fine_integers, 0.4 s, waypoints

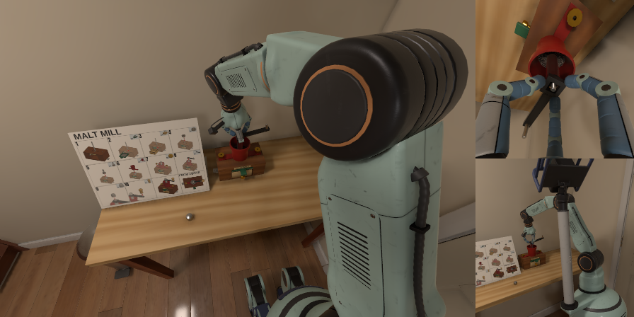R 530 96 1004, 17 -20 -96, 99 2 17, 31, tips 0 -24 145, 21 13 145, -20 12 144. Base. Camera 50 196 1457, 62 -12 -77, -19 -98 0
52957,9639,100403,20256,20389,-361,3140,0,-2363,14511,2106,1257,14466,-1970,1175,14450,0,0,0

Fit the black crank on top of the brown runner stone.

53257,9302,100071,21812,21828,-402,1681,0,-1406,14143,797,612,13938,-619,564,13774,3,8,0
